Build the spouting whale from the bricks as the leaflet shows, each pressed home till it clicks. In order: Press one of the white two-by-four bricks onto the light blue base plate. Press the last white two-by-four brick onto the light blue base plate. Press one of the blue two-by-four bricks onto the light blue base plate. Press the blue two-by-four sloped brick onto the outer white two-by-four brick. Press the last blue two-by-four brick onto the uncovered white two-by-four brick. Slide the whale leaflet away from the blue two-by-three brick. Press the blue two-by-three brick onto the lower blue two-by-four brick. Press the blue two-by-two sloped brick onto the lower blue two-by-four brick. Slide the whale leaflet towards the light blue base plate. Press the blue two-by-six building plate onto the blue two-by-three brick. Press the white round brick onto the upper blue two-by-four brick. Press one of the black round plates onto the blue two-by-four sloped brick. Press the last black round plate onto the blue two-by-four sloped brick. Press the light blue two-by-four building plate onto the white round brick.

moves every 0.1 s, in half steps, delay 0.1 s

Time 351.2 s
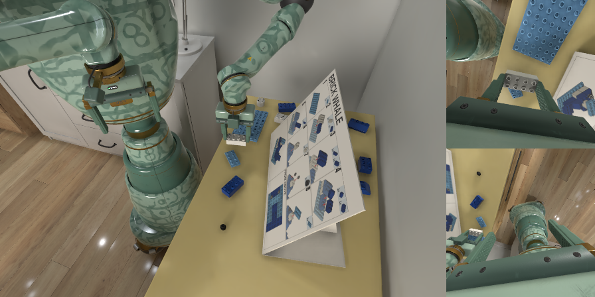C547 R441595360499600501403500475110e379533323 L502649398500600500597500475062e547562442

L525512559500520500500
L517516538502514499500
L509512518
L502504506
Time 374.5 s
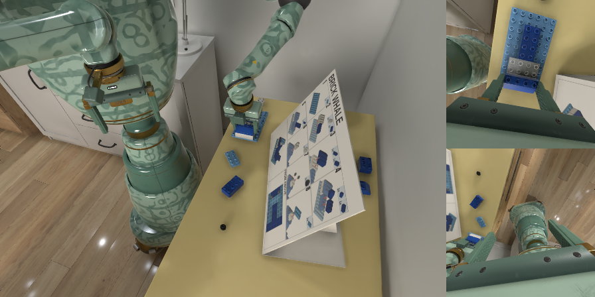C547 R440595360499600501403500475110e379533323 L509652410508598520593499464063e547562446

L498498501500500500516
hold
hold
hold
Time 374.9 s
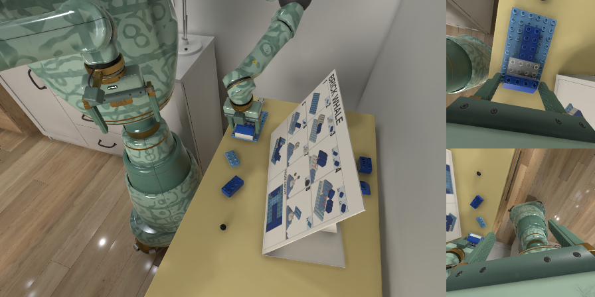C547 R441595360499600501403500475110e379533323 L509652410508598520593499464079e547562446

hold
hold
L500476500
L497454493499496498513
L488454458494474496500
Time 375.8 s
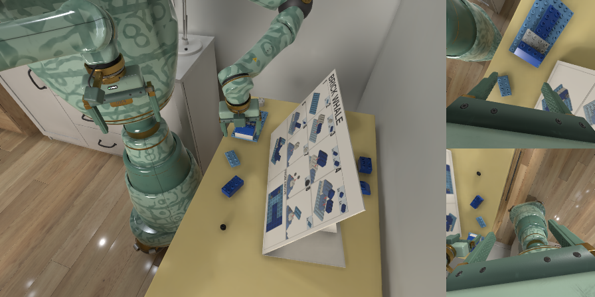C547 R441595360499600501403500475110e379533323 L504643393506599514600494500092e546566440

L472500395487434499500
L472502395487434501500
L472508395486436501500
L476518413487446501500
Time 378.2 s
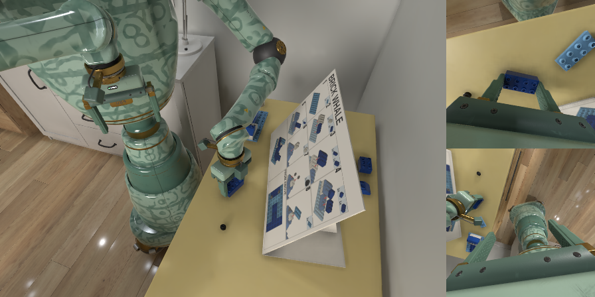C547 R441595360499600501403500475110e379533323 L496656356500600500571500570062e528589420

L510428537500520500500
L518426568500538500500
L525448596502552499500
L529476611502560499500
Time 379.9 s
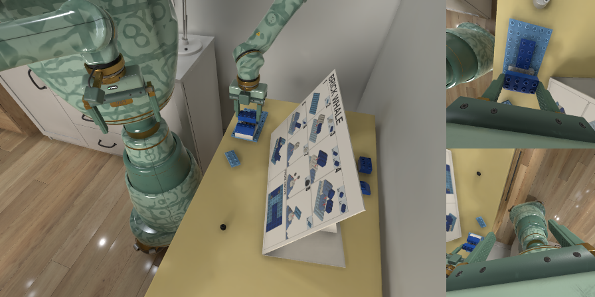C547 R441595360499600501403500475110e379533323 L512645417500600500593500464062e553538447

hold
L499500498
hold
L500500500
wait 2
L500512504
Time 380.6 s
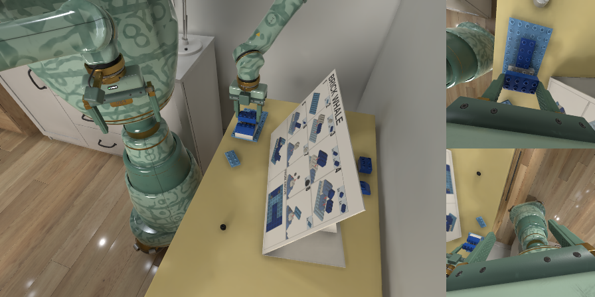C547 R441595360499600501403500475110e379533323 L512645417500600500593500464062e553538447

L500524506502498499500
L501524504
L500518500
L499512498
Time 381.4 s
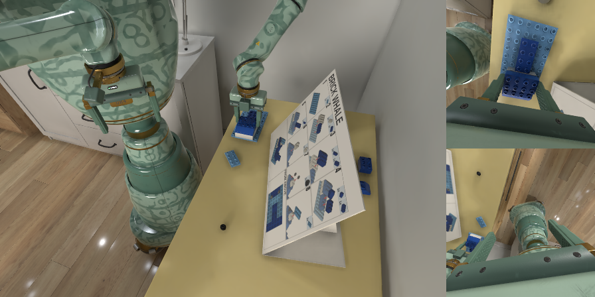C547 R441595360499600501403500475110e379533323 L512651417500600501593501464062e551545448

L498514501
L500520500
L501526502
hold
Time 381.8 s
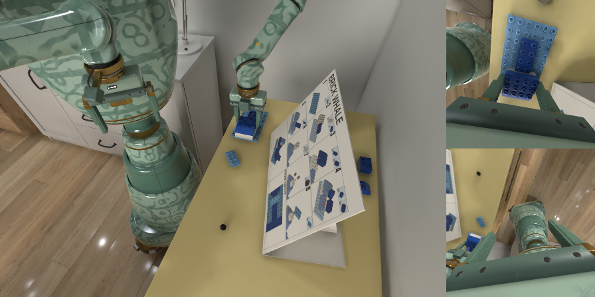C547 R440595360500600501403500475110e379533323 L511651417500600501593500464063e551545449

hold
L501514502
L500504500
L498500501
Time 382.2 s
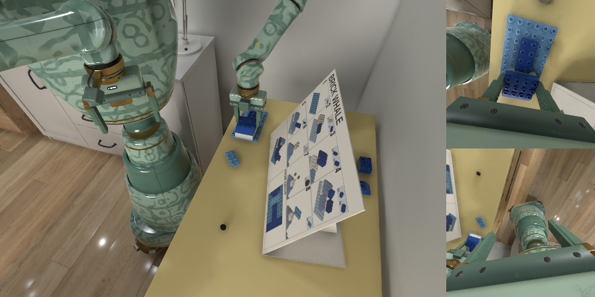C547 R441595360499600501403500475110e379533323 L512651417500600501593500464062e551545448

hold
L496502501
hold
hold
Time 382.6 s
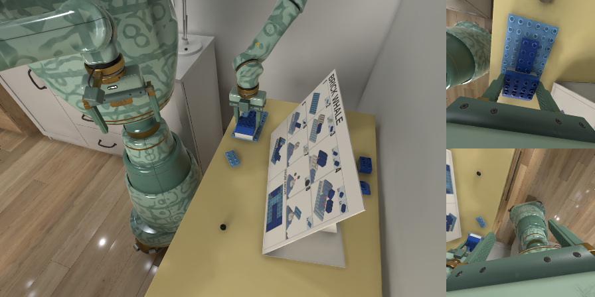C547 R441595360499600501403500475110e379533323 L511652417500600501593500464062e551545449

L500502500
L501508502
L501512502
L501518502
L501522502500500500500
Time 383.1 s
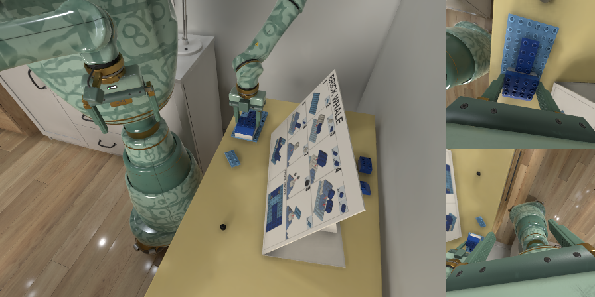C547 R440595360499600501403500475110e379533323 L511652417500600500593500464062e551545449

L501520502
L500500500
hold
hold
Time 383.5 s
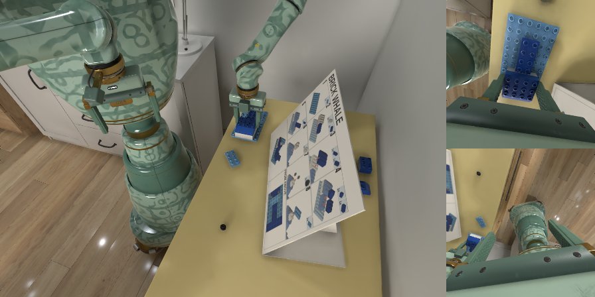C547 R441595360499600501403500475110e379533323 L511653417500600500593500464062e551546449

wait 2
L500498500
L500496500500500500516
L500496500
hold
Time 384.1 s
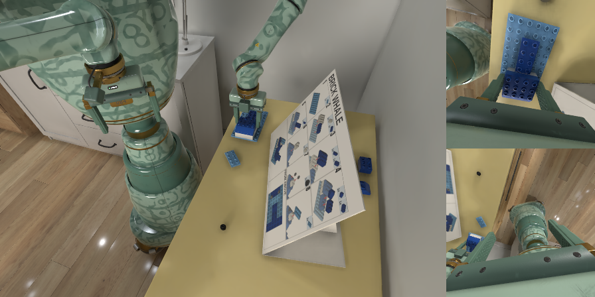C547 R441595360499600501403500475110e379533323 L511652417500600500593500464078e551546449

hold
L500494500
L502472499
L504446494500500500472
L518422474498498505500
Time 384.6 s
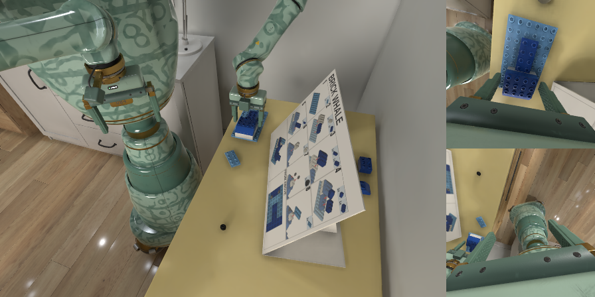C547 R441595360499600501403500475110e379533323 L512650417500600500593500464078e552543448

L535406452497494508500
L547402439497492508500
L551404433495492509500
L551408433495494510500
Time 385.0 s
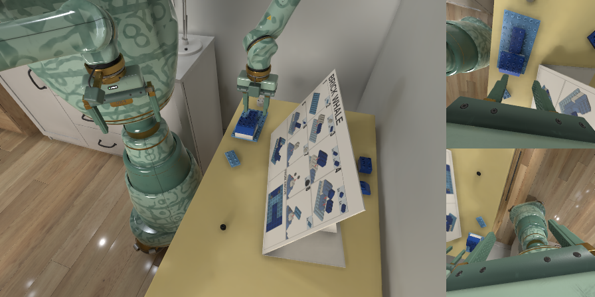C547 R441595360499600501403499475110e379533323 L520628406495600498595504469050e552513440

L554406429495494510500e465386465
L555408427495492509500e464412484
L558408428493492509500e472444511
L558410430492492512500e485476534
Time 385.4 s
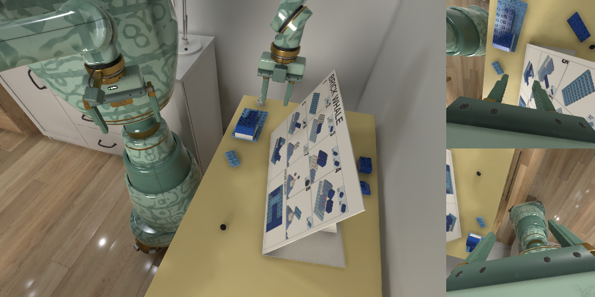C547 R441595360499600501403500475110e379533323 L531608392489599495596510474050e545493436

L561412431490492513500e496502538
L565416429489492515500
L565424431488492518500
L560446444485492521500
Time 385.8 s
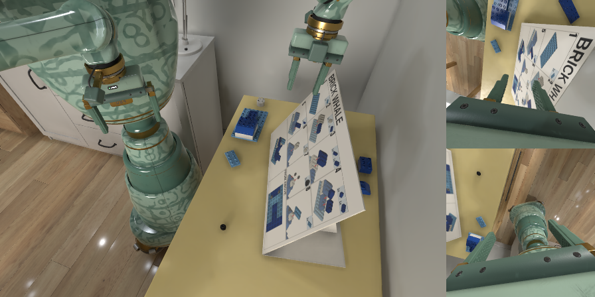C547 R441595360499600501403500475110e379533323 L545589376479597487596518478050e546496442

L555470459482494520500e525568520
L551482467482496520500e524568512
L550490468482496520500e521560498
L549506461479492528500
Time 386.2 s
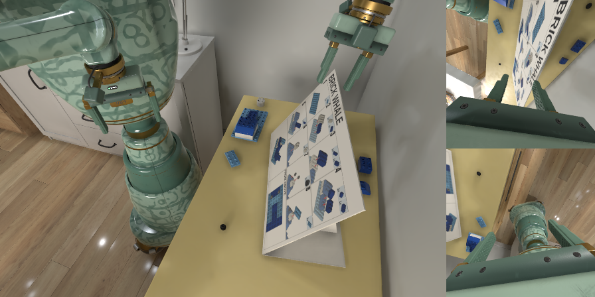C547 R441595360499600501403500475110e379533323 L556583367465590474593530479050e551509444

L546526458479486534500
L531540470486486531500
L513540484495486521500
L501524491500492511500
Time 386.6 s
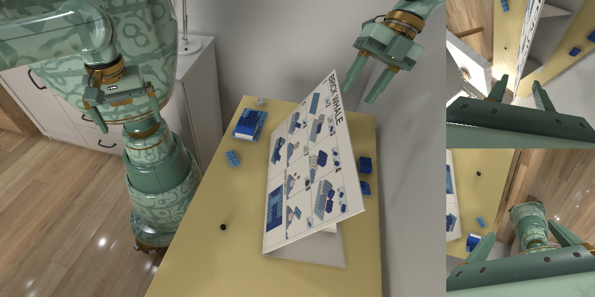C547 R441595360499600501403500475110e379533323 L564589360449576460586548481050e554535442

hold
hold
hold
hold
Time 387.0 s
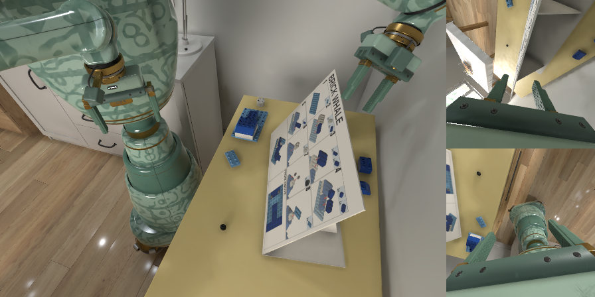C547 R441595360499600501403500475110e379533323 L564590359447575459585551483050e554539441

hold
L498498501
L499498503
hold
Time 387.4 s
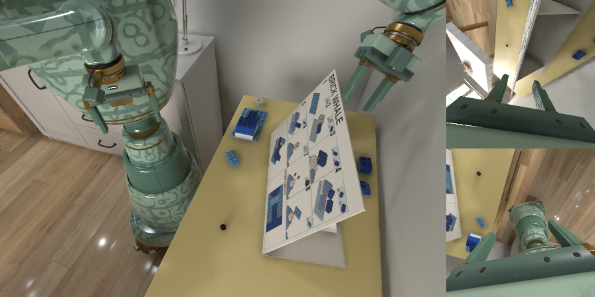C547 R441595360499600501403500475110e379533323 L564590359448575459585550483050e554539441

hold
hold
L477520492
L457538483499498498500
L460542479
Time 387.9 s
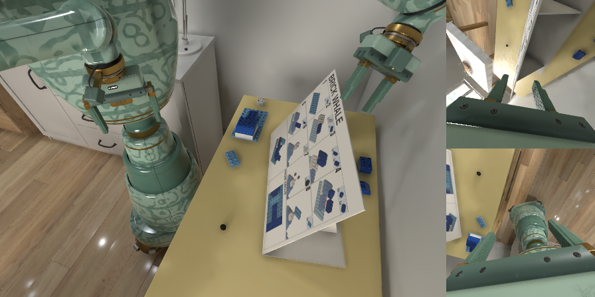C547 R441595360499600501403500475110e379533323 L562592358448575459585550483050e554539442

L474534482500500500500
L482526486
L486518491
L491508495
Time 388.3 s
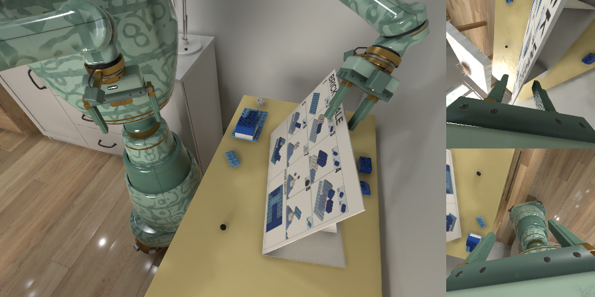C547 R441595360499600501403500475110e379533323 L556600354448575459585550484050e553545441

hold
hold
L500500500500500500460
L500500500500500500460
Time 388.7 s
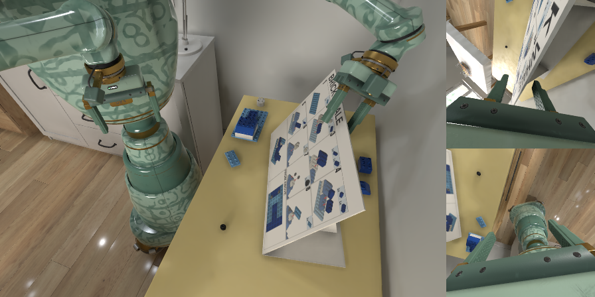C547 R441595360499600501403500475110e379533323 L554601354448575459585550484050e553546441

L498498501500500500461
hold
hold
hold
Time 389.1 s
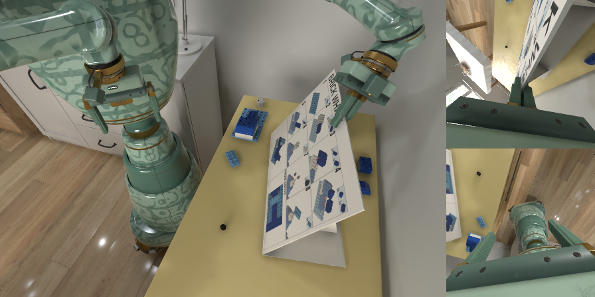C547 R441595360499600501403500475110e379533323 L554601354448575459585550483003e553546441

hold
L499496496
L495494487
L488492470
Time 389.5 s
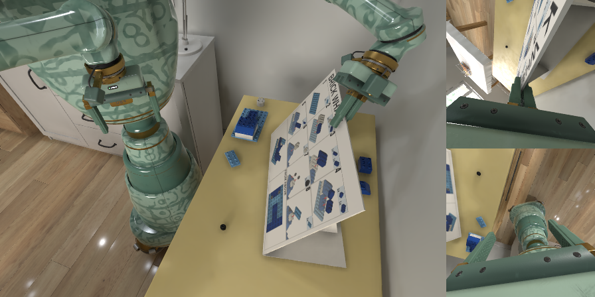C547 R441595360499600501403500475110e379533323 L554600352448575459585550484003e553547440

L481494452
L472496429499498503500
L466498413
L461498401
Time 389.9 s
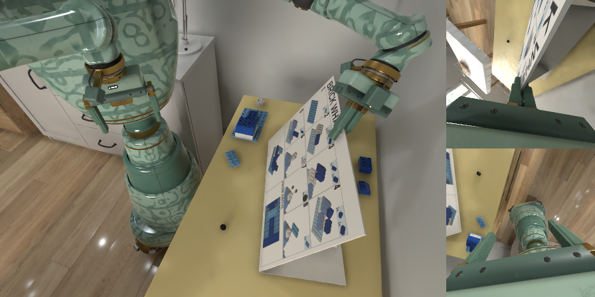C547 R441595360499600501403499475110e379533323 L550600341448576460585550484003e551554432

L458498398
L458498398
L459498400
L461498406
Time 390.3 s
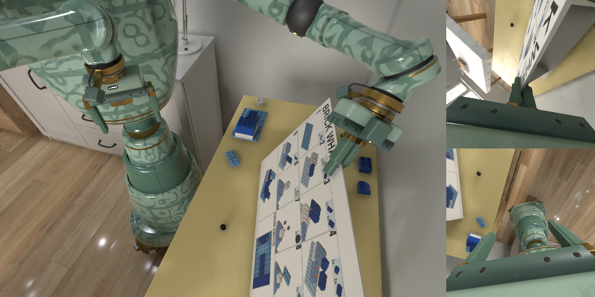C547 R441595360499600501403499475110e379533323 L541600318449576460586549484003e546562412

L465500417
L471500432
L479502452499500503500
L486504471
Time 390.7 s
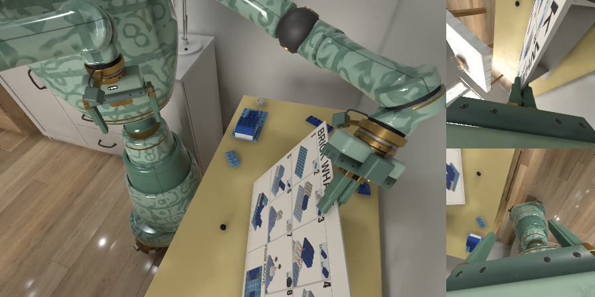C547 R441595360499600501403500475110e379533323 L534600301449576459586549484003e538563394

L494506485
L498506494
hold
hold
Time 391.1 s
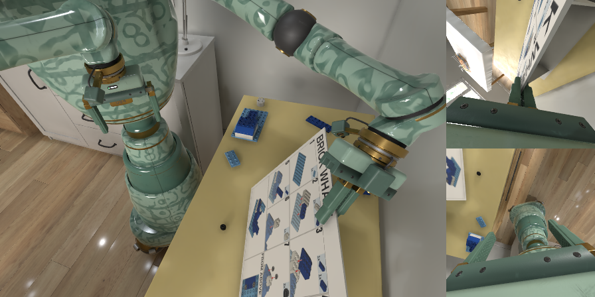C547 R441595360499600501403500475110e379533323 L533600298448575459585550483003e535562388

L500498500
hold
hold
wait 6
L498498501500500500537
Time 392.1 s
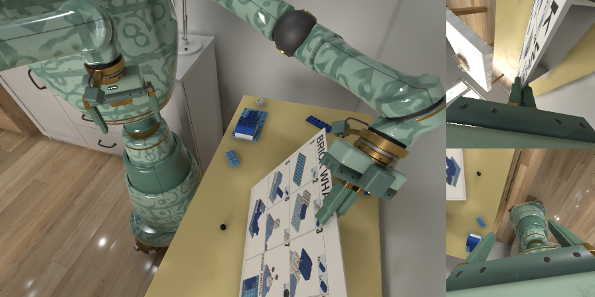C547 R441595360499600501403500475110e379533323 L533600298448575459585550483003e535562388

hold
hold
hold
L503498503
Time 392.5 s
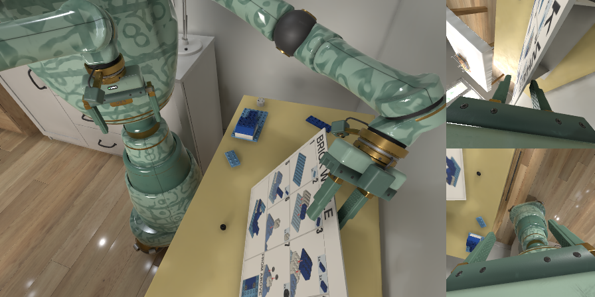C547 R441595360499600501403500475110e379533323 L533600298448575459585550483040e535562388

L510488509
L519474516
L529458525
L538448530500500500536
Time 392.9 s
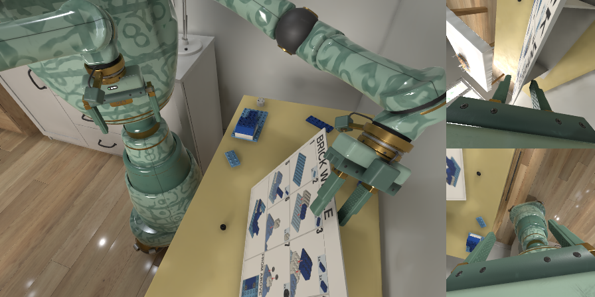C547 R441595360499600501403500475110e379533323 L535598299448575459585550483040e537561390

L538458532498510490500
L537476533498520479500
L538488537496522474500
L540496542495522470500
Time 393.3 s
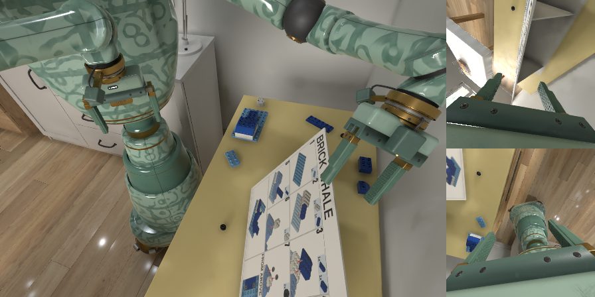C547 R441595360499600501403500475110e379533323 L543589306451579462587543477076e541557393

L542498546495522470500
L542498548495520470500
L542500548495520470500
L542502548495520470500
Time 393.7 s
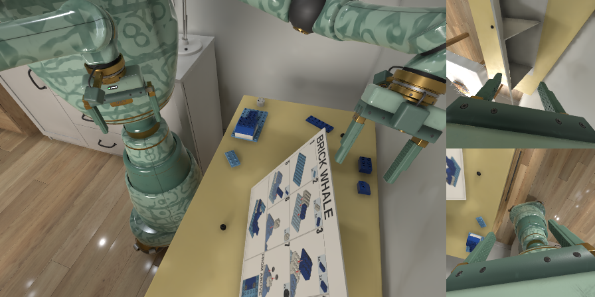C547 R441595360499600501403500475110e379533323 L554589317466587465590518459076e547555404

L543504550496520469500
L542508552498522467500
L554524567498532458500
L566544581501542448500
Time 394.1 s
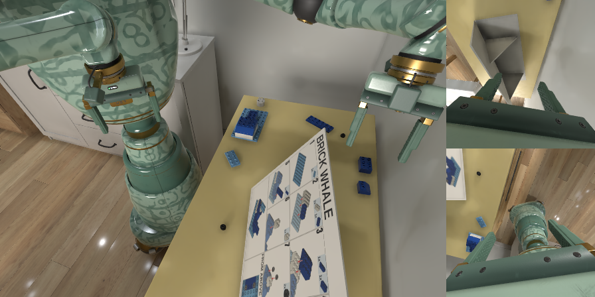C547 R441595360499600501403500475110e379533323 L564591328483593466583495444076e550554417

L569564582505550447500
L563576578510554449500
L556586571513554452500
L549594565517554455500
